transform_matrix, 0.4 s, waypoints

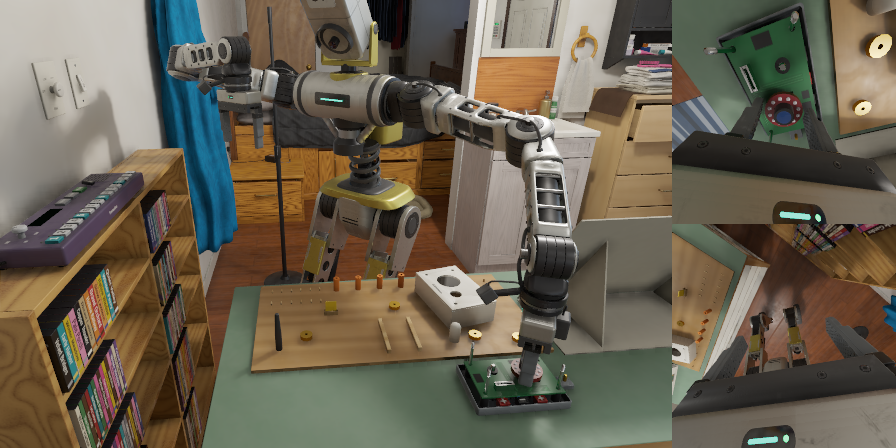R 320 -118 327, 0 0 -100, 0 -100 0, 110. L 357 631 51, 0 0 -100, -97 -24 0, 57. Base. Camera 1013 748 569, -71 -58 -40, -63 78 0
right matrix: 1.000 0.000 0.000 0.320 0.000 -1.000 0.001 -0.118 0.000 -0.001 -1.000 0.327; gripper: 0.110
left matrix: 0.238 -0.971 -0.002 0.357 -0.971 -0.238 -0.001 0.631 0.001 0.002 -1.000 0.051; gripper: 0.057
base: 0.000 0.000 0.000

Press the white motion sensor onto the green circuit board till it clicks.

left matrix: 0.329 -0.944 -0.002 0.354 -0.944 -0.329 -0.001 0.619 0.001 0.002 -1.000 0.080; gripper: 0.054
